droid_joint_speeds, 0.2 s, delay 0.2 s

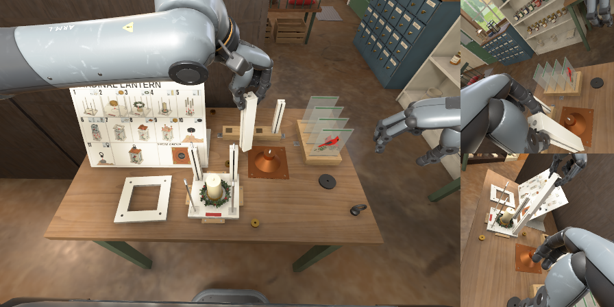R joints 78 131 -75 135 140 -56 -49, 385 -330 1168, 0 1 -100, 50 86 1, 56, tips 17 10 123, 27 83 125, 6 83 125, -13 40 67. L joints 83 60 -62 129 76 -66 43, 481 -32 1213, 2 1 -100, -66 75 -1, 9, tips 16 -28 123, 25 -61 124, 6 -45 64, -14 -42 57. Torso joints 751. Base. Head 1 53. Camera 124 1 1497, 60 1 -80, 2 -100 0

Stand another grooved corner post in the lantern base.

[0.00, -0.01, 0.00, -0.01, 0.00, 0.00, 0.00, 0.41, 0.000, 0.000, 0.000, 0.000, 0.000, 0.000, 0.000, 0.000, 0.000, 0.000, 0.000, 0.000, -0.15, 0.27, 0.43, 0.29, 0.77, 0.03, -0.80, 1.00, 0.000, 0.000, 0.000, 0.000, 0.000, 0.000, 0.000, 0.000, 0.000, 0.000, 0.000, 0.000, 0.000, 0.000, 0.000, 0.00, 0.00, 0.00]
